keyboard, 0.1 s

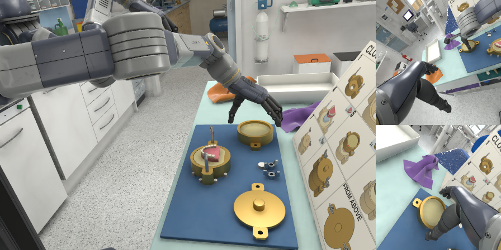R 146 372 681, 0 100 0, 98 0 -18, 96, tips 15 -17 121, 21 110 121, 4 111 123, -12 112 119, -28 108 100. L -116 171 867, 0 100 0, -100 0 -7, 96, tips 15 12 123, 21 -106 124, 4 -106 125, -13 -107 122, -28 -104 102. Base. Camera 433, -5 47 88, 99 11 0

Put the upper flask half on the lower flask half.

R> f7
